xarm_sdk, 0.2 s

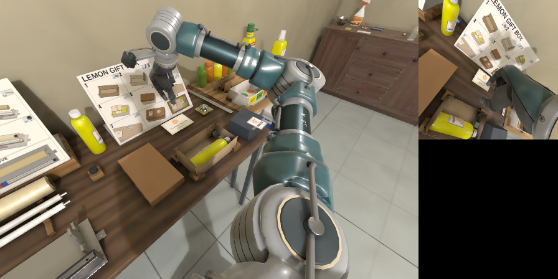R 489 -416 244, -20 -8 -98, 96 -23 -17, 19, tips 15 23 124, 15 71 125, 7 43 74, -10 40 66, -22 40 59. Base. Head -56 45. Camera 97 -73 560, 39 -58 -71, -83 -55 0
arm.set_servo_cartesian([489.3, -415.7, 243.6, -169.8, 7.1, 77.9])
arm.set_gripper_position(171)
arm.move_thumb(15.0, 22.8, 124.3)
arm.move_index(15.3, 70.7, 125.0)
arm.move_middle(6.7, 43.4, 74.4)
arm.move_ring(-9.9, 40.2, 66.2)
arm.move_little(-21.5, 39.6, 58.9)
base.move(0.0, 0.0, 0.0)
head.move(-56.3, 45.3)

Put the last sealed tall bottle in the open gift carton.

arm.set_servo_cartesian([543.8, -376.5, 243.0, -171.8, 5.6, 77.6])
arm.move_thumb(14.9, 22.4, 124.3)
arm.move_index(15.1, 69.8, 124.9)
arm.move_middle(6.6, 43.5, 74.6)
arm.move_ring(-10.0, 39.8, 66.5)
arm.move_little(-21.2, 39.1, 59.7)
head.move(-56.2, 45.3)
